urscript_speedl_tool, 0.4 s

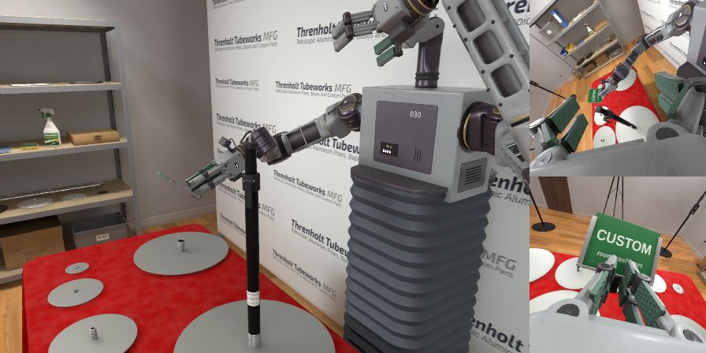R -192 317 1032, -78 42 -45, -47 8 88, 15. L 196 -32 868, -52 51 68, 85 24 47, 112. Camera 736, 0 27 96, 100 1 0

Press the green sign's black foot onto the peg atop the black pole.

speedl(in_tool([0.171, -0.104, -0.143, -0.04, 0.42, 0.01]), a=5) # right
rq_move(254) # right
speedl(in_tool([0.000, 0.000, -0.001, 0.00, 0.00, 0.00]), a=5) # left
rq_move(0) # left
